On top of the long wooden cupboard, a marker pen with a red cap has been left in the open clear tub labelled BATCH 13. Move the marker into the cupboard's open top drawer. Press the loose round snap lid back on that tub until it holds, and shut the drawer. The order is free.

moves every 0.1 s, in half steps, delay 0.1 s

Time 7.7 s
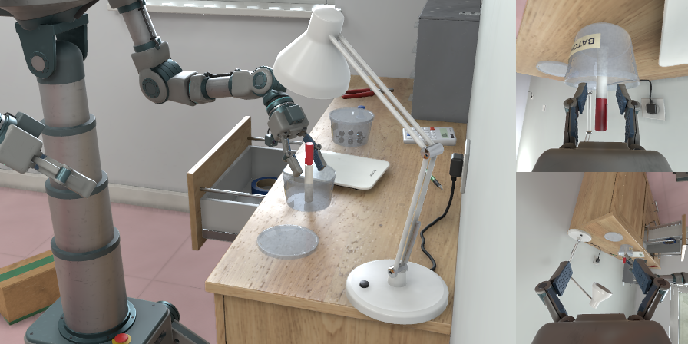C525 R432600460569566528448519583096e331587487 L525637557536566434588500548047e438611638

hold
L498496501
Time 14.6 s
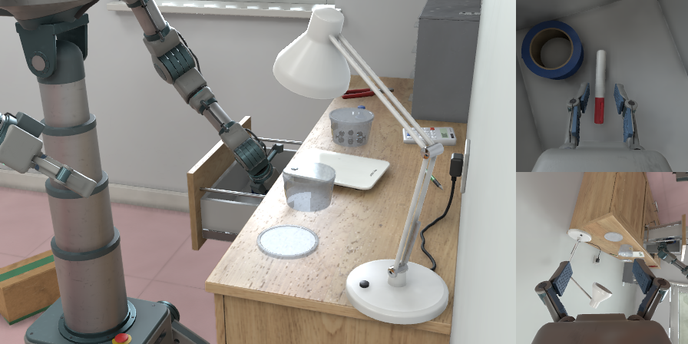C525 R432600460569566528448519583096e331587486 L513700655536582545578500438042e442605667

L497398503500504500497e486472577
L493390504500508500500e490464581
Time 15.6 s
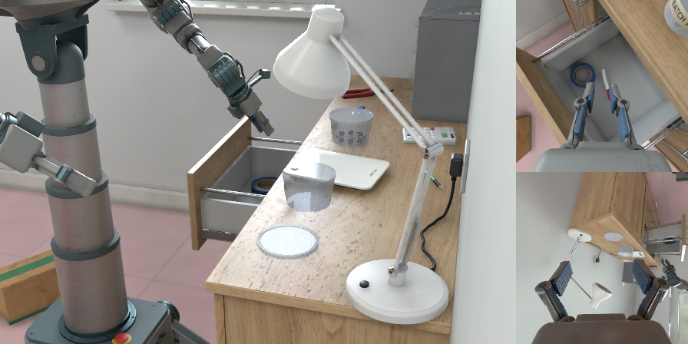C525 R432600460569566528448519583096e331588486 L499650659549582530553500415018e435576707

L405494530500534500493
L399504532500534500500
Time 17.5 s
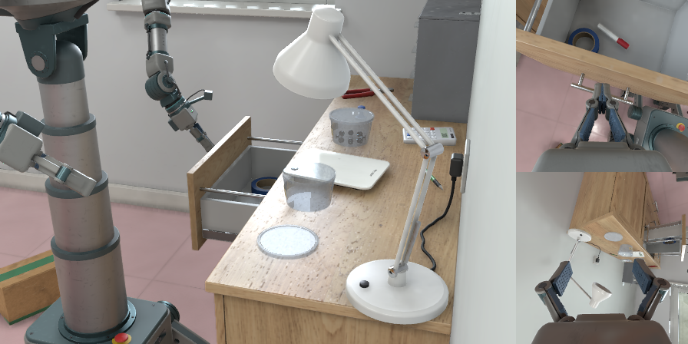C525 R431600460569566528448520583096e331587486 L463670671557582496494499400000e425559718

hold
hold
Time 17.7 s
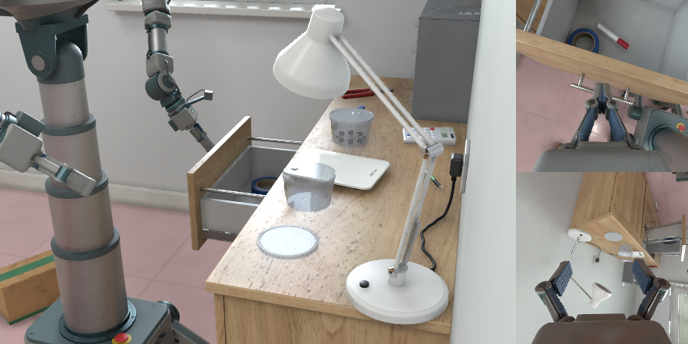C525 R431600460569566528448520583096e331587486 L463670671557582496494499400000e426559718

hold
L516498494
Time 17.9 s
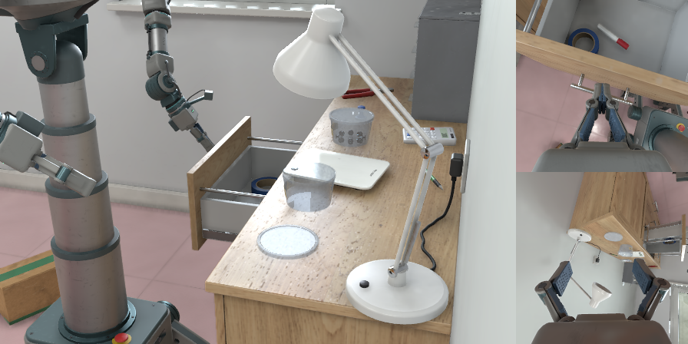C525 R431600460569566528448520583096e331587486 L463670671557582496494499400000e426559718

L535498489502502499500
L554498483502504499500
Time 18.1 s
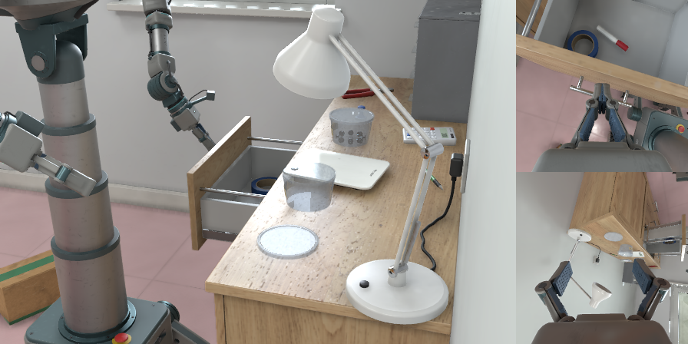C525 R431600460569566528448520583096e331587486 L467670670558582496494500400000e426560718

L570498478500508497500
L593498471498510494500
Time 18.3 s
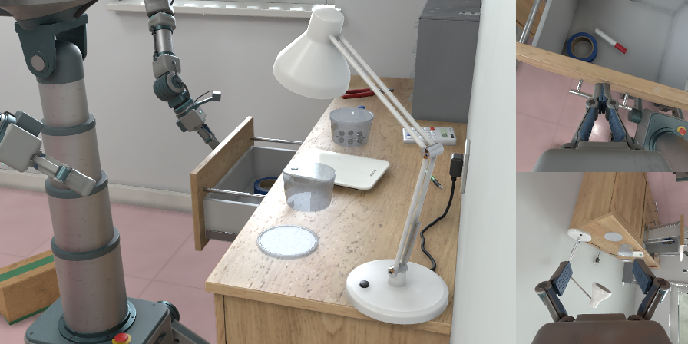C525 R431600460570566528448520583096e331587486 L473670668558582495491500400000e428562717

L602498469498512494500
L608498470499514493500
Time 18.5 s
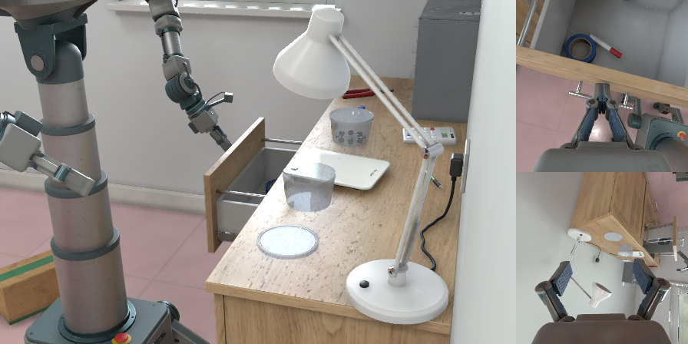C525 R431600460569566528448520583096e331587486 L483670665558581492487500401000e431564715

L608496470498514491500e534526479
L603496471498512491500e538526476
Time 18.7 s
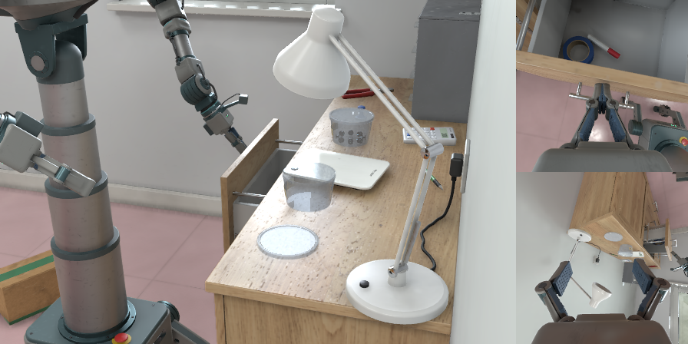C525 R431600460569566528448520583096e331587486 L494671661559580488481500402000e434567713

L602494472498512491500
L593494474499510493500
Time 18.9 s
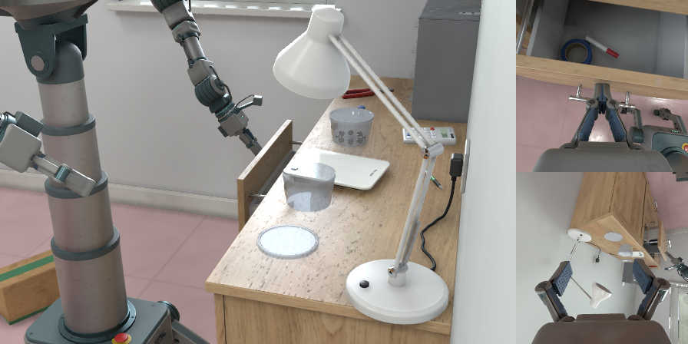C525 R431600460569566528448520583096e331587486 L504671658560578485476499403000e438570710

L584494476500506494500
L571494482499502496500
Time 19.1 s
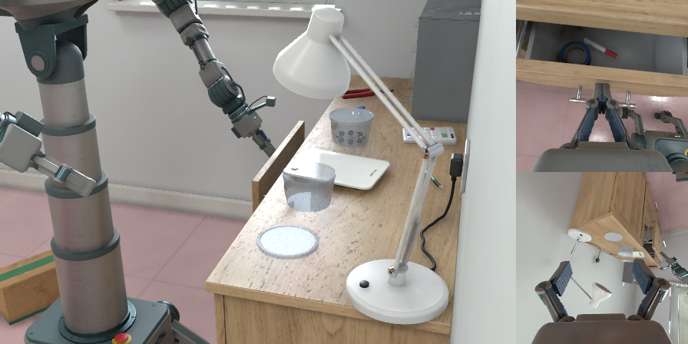C525 R431600460569566528448520583096e331587486 L513670655561578483473500404000e442572708

L560494484
L549494487
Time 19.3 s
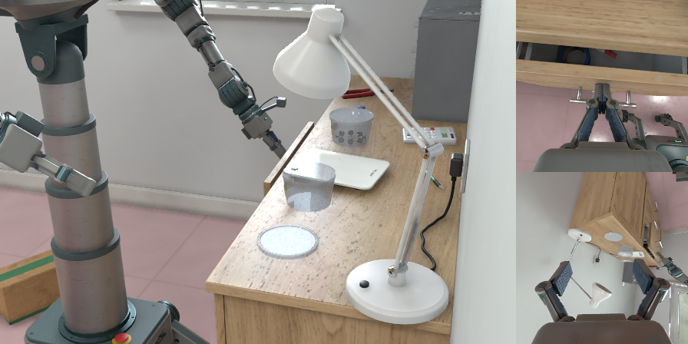C525 R431600460569566528448520583096e331587486 L519670653561577483473500404000e445574705

L542494491
L538494492
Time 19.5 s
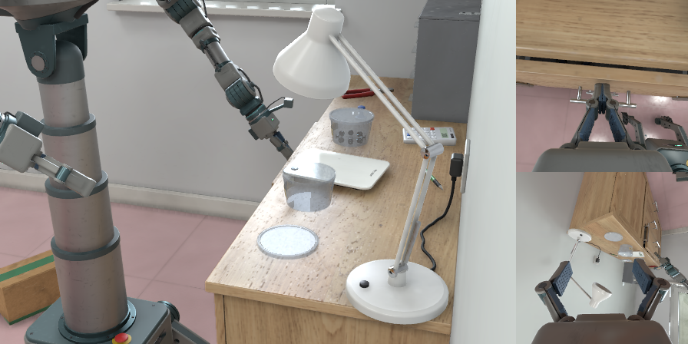C525 R431600460569566528448520583096e331587486 L522670652561577483473500404000e447574704

L533494493
L532494494
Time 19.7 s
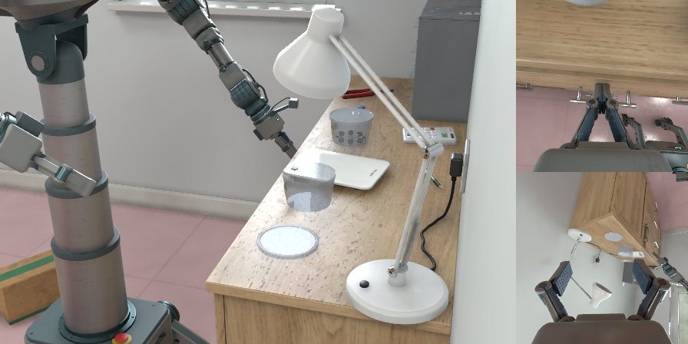C525 R431600460569566528448520583096e331587486 L525670651561577483473500404000e449575702

L529494494
hold
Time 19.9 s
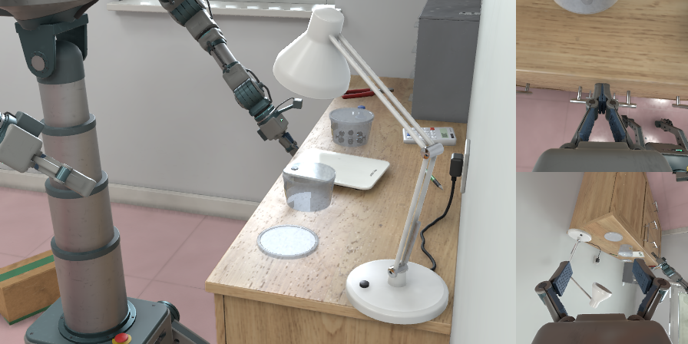C525 R431600460569566528448520583096e331587486 L528670650561577483473500404000e450576701

L511496501
hold
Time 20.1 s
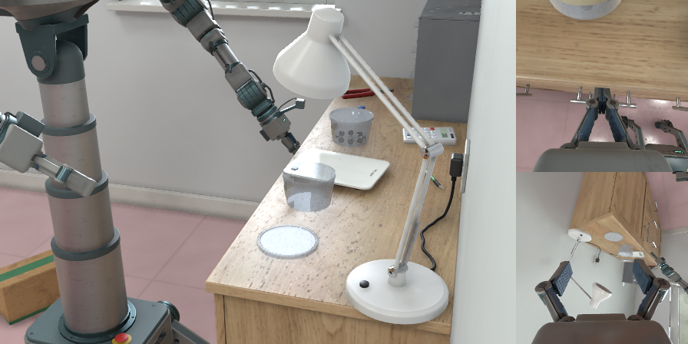C525 R432600460569566528448519583096e331587486 L528670650561577482473500404000e451576701

hold
hold
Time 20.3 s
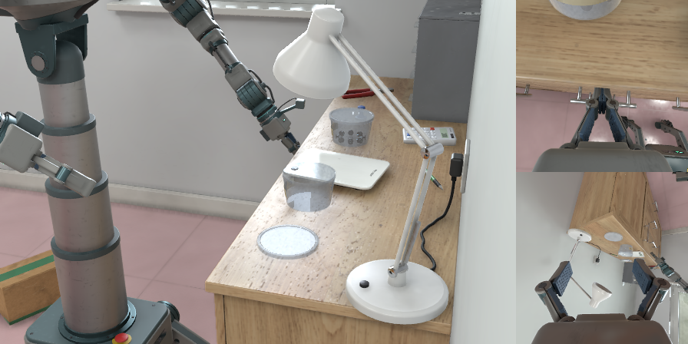C525 R431600460569566528448520583096e331587486 L529670650561577482473500404000e451576701

R515506511489490499493 L486484502
R529514522479478500486 L463472500
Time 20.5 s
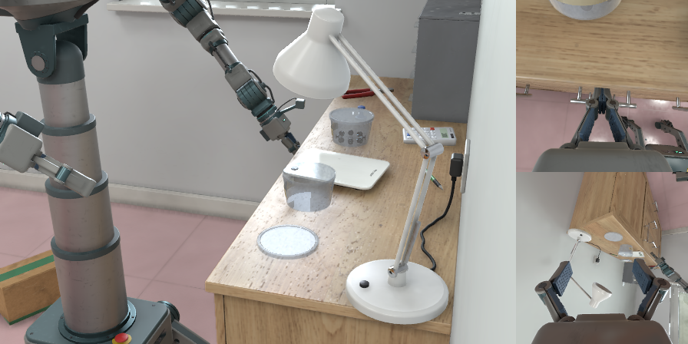C525 R433601461569567527446522581094e331587486 L528669650562577483473500404000e450575702

R535516526474476501500 L444466492e482474528
R533516527474476501493 L442460484
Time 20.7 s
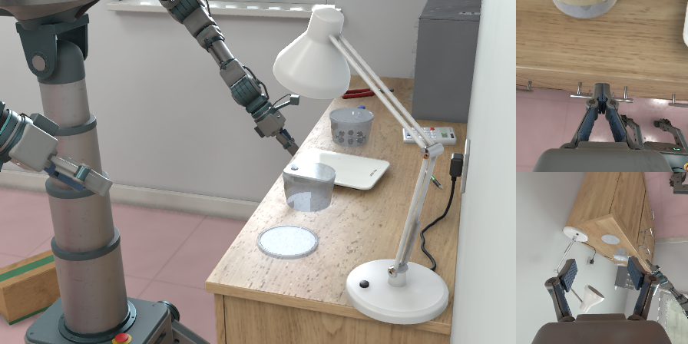C525 R437603463566570527438530573082e333587483 L522666649562577483473500404000e448572705

R532514525476476499500 L447458468
R533514524475476498493 L456456456
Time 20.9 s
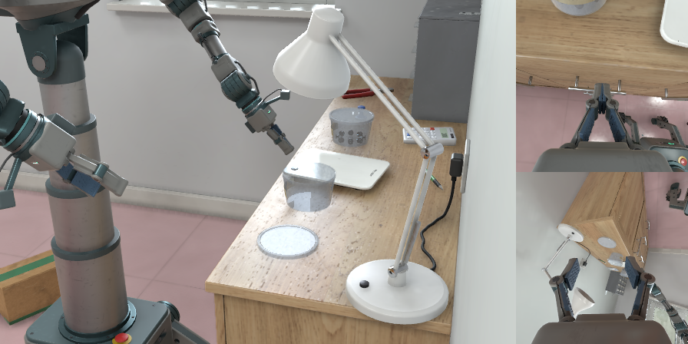C525 R441605466563573527432536564076e335587481 L516661646562577483473500404000e446570707

R533516524473476499500 L464456442501502502500
R533516524474476501493 L470456434
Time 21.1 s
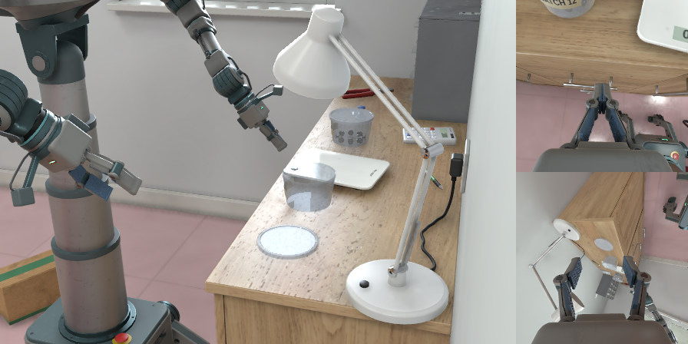C525 R445607469561575525427543553069e338586478 L512656640562577483473500404000e446570707

R533516524476476499500 L474454428
R533516524476476499493 L474456425500500503500
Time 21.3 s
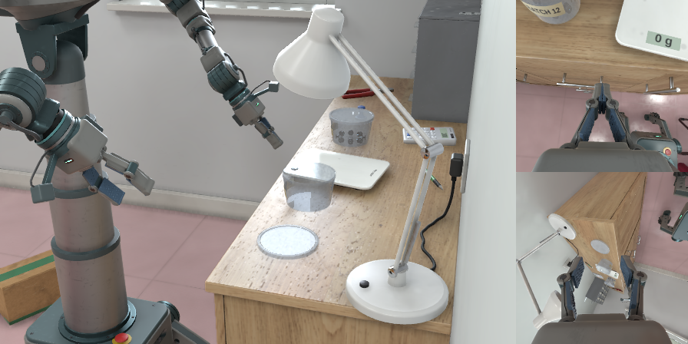C525 R449609472559577523422547541062e341585475 L509652632561577483473500404000e447572706

R532514523476476499500 L475456427e515526474
R533514524476476499493 L477458426500502500500e517528470
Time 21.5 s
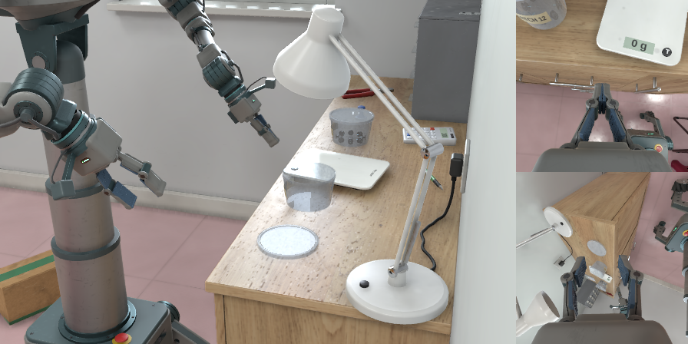C525 R453611474557579521419550529055e345585472 L506647624560578483473500404000e448574703

R533516524474476501500 L481462425500502500500
R533516524473476499493 L481468425
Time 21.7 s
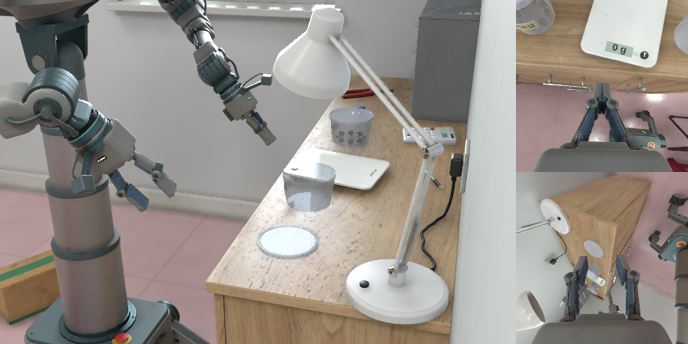C525 R457613477555582519416553516048e349584470 L504643616560578483472500404000e450578699

R533514524475474498500 L481470422500502503500
R532514525476476499494 L484472422
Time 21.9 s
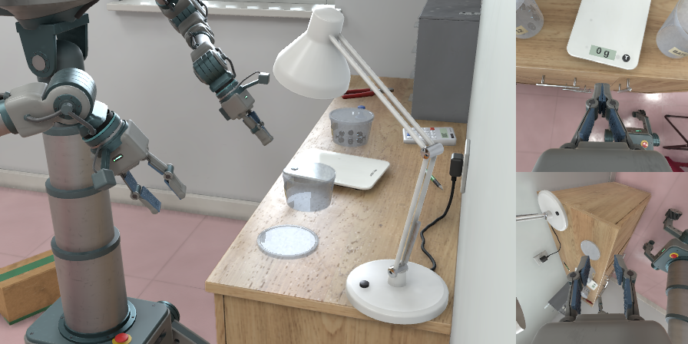C525 R461615480554583516416554502041e353585468 L502640607559579482471500404000e451584693

R533514524476476499500 L488476421
R533514524476476499493 L487480419e520544428
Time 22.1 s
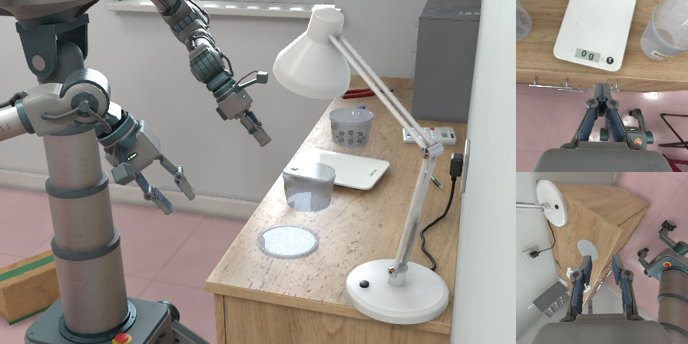C525 R465617483552584513416554490035e358586467 L501637598559579482471500404000e453589686

R533514524474476501500 L489484418501500502500
R535514526474476501493 L491486418
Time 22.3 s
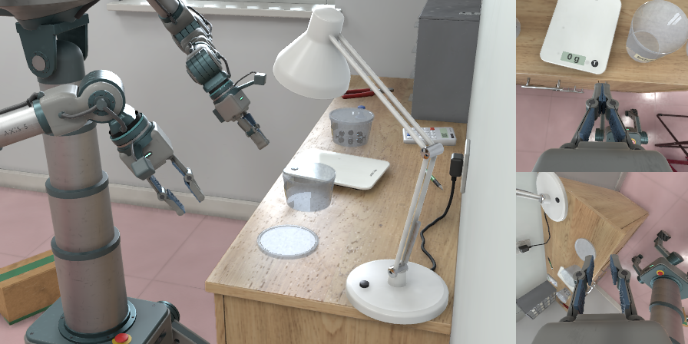C525 R469619485551585509418552476027e364587467 L500636589559579483471500404000e455594678

R535514526476476499500 L493490417498502501500
R533516524476476499493 L495492416498502501500
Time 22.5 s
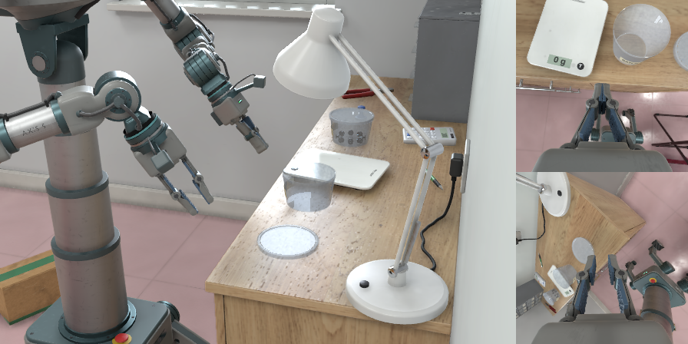C525 R473621488551586506421549464021e369588467 L499635579558579482471500404000e456598668

R532516525476476499500 L496494417
R535516526474476501495 L496494414e516514411
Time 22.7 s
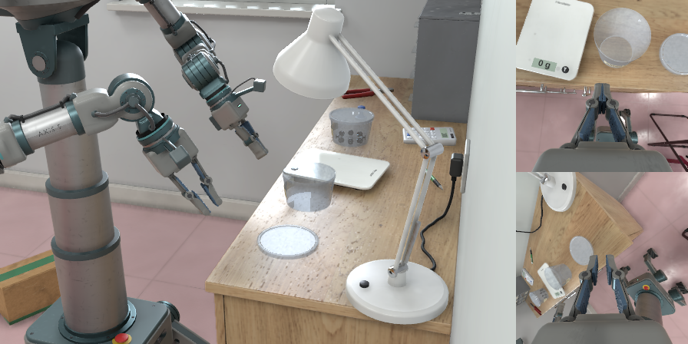C525 R477623490550586502425545452013e373590468 L499634570558580482470500404000e457601659

R535516526473474499500 L498498413500502503500
R534518521475476498493 L500498416
